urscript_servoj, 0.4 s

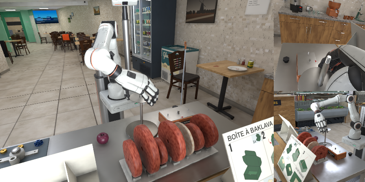R joints 26 16 92 10 107 -114, 534 -50 215, -28 28 -92, 60 80 6, 105, tips 21 6 176, 29 133 178, 6 131 178, -18 126 172, -39 127 155. Torso joints 468. Camera 1181 -394 571, -82 41 -40, 46 88 -4
servoj([0.4612, 0.2792, 1.6038, 0.1682, 1.8681, -1.9940])
rq_move(58)
set_thumb([0.021, 0.006, 0.176])
set_index([0.029, 0.133, 0.178])
set_middle([0.006, 0.131, 0.178])
set_ring([-0.018, 0.126, 0.172])
set_little([-0.039, 0.127, 0.155])
set_torso([0.468])

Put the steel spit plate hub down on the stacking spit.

servoj([0.4629, 0.3549, 1.7299, 0.2761, 1.6651, -2.0485])
rq_move(86)
set_thumb([0.024, 0.037, 0.175])
set_index([0.029, 0.111, 0.178])
set_middle([0.006, 0.120, 0.177])
set_little([-0.039, 0.129, 0.154])
